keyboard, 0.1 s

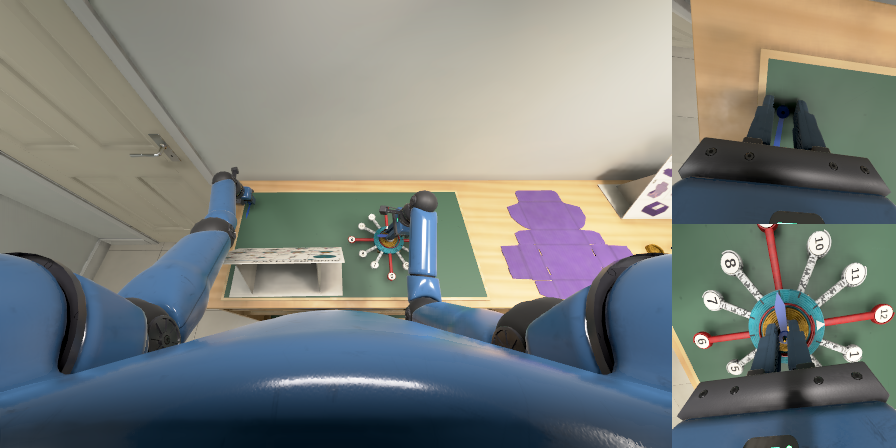R 208 777 373, -25 97 0, 1 0 100, 15. L -393 843 572, 2 96 29, 100 0 -5, 28. Base. Head 0 62. Camera 871, 0 88 47, 100 0 0

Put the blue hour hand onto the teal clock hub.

R> x15
